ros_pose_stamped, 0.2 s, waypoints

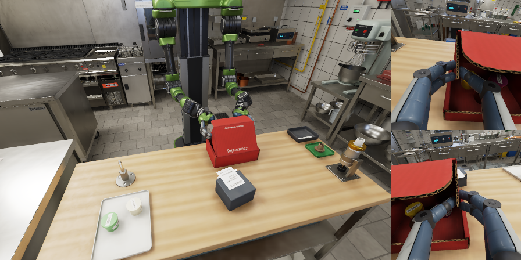R 720 -91 125, 96 0 -27, 0 -100 -1, 0, tips 0 -4 145, 12 11 146, -12 12 144. L 721 108 127, 96 0 -27, 0 -100 1, 0, tips 0 10 145, 12 -7 146, -12 -6 143. Base. Camera 1401 -328 672, -79 18 -58, 22 97 -1
right_pose: {position: {x: 0.7199, y: -0.0905, z: 0.1255}, orientation: {x: -0.797, y: 0.003, z: -0.604, w: 0.001}}
right_gripper: {position: 0.0000}
right_thumb: {thumb_x: 0.0000, thumb_y: -0.0044, thumb_z: 0.1446}
right_index: {index_x: 0.0115, index_y: 0.0111, index_z: 0.1464}
right_middle: {middle_x: -0.0115, middle_y: 0.0123, middle_z: 0.1438}
left_pose: {position: {x: 0.7211, y: 0.1079, z: 0.1272}, orientation: {x: 0.796, y: 0.003, z: 0.605, w: 0.002}}
left_gripper: {position: 0.0000}
left_thumb: {thumb_x: 0.0000, thumb_y: 0.0095, thumb_z: 0.1447}
left_index: {index_x: 0.0115, index_y: -0.0066, index_z: 0.1455}
left_middle: {middle_x: -0.0115, middle_y: -0.0065, middle_z: 0.1433}
base: {forward: 0.0000, left: 0.0000, turn_left: 0.000}

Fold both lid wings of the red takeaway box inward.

right_pose: {position: {x: 0.7155, y: -0.0958, z: 0.1070}, orientation: {x: -0.766, y: 0.001, z: -0.642, w: -0.001}}
right_thumb: {thumb_x: 0.0000, thumb_y: 0.0037, thumb_z: 0.1403}
right_index: {index_x: 0.0115, index_y: -0.0012, index_z: 0.1412}
right_middle: {middle_x: -0.0115, middle_y: 0.0118, middle_z: 0.1438}
left_pose: {position: {x: 0.7159, y: 0.1128, z: 0.1072}, orientation: {x: 0.766, y: -0.001, z: 0.643, w: 0.000}}
left_thumb: {thumb_x: 0.0000, thumb_y: 0.0024, thumb_z: 0.1419}
left_index: {index_x: 0.0115, index_y: 0.0073, index_z: 0.1396}
left_middle: {middle_x: -0.0115, middle_y: -0.0055, middle_z: 0.1429}
base: {forward: 0.0000, left: 0.0002, turn_left: 0.000}
